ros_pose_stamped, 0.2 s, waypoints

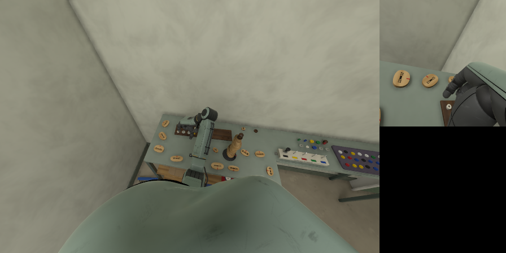R 476 -326 157, -3 19 -98, 98 22 1, 54, tips 20 6 149, 20 106 150, 8 53 89, -13 49 80. Base. Head -40 54. Camera 87 -47 886, 46 -38 -80, -64 -77 0
pose: {position: {x: 0.4760, y: -0.3260, z: 0.1568}, orientation: {x: -0.621, y: -0.777, z: -0.066, w: 0.074}}
gripper: {position: 0.0537}
thumb: {thumb_x: 0.0196, thumb_y: 0.0063, thumb_z: 0.1487}
index: {index_x: 0.0199, index_y: 0.1056, index_z: 0.1501}
middle: {middle_x: 0.0078, middle_y: 0.0526, middle_z: 0.0893}
ring: {ring_x: -0.0133, ring_y: 0.0488, ring_z: 0.0797}
base: {forward: 0.0000, left: 0.0000, turn_left: 0.000}
head: {pan: -0.691, tilt: 0.936}

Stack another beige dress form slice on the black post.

pose: {position: {x: 0.4428, y: -0.3631, z: 0.1256}, orientation: {x: -0.566, y: -0.819, z: -0.052, w: 0.074}}
gripper: {position: 0.0535}
thumb: {thumb_x: 0.0198, thumb_y: 0.0059, thumb_z: 0.1484}
index: {index_x: 0.0198, index_y: 0.1054, index_z: 0.1501}
middle: {middle_x: 0.0078, middle_y: 0.0532, middle_z: 0.0897}
ring: {ring_x: -0.0133, ring_y: 0.0486, ring_z: 0.0801}
base: {forward: 0.0000, left: 0.0000, turn_left: -0.001}
